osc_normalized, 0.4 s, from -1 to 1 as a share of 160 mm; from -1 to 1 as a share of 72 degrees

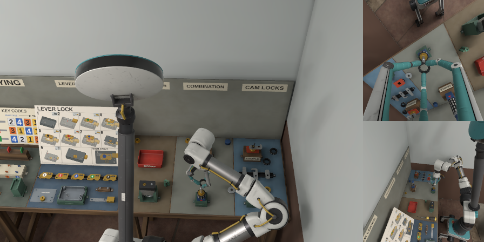R 492 -208 149, 1 0 -100, 79 61 0, 26, tips 0 -14 198, 11 6 197, -27 16 201. Base. Camera -489 -403 1668, 64 18 -74, 23 -97 -3

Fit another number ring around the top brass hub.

[0.002, -0.002, 0.000, 0.000, 0.000, 0.000, 0.29, 0.000, -0.115, 0.004, 0.102, 0.059, 0.010, -0.107, 0.061, 0.007, 0.000, 0.000, 0.000]
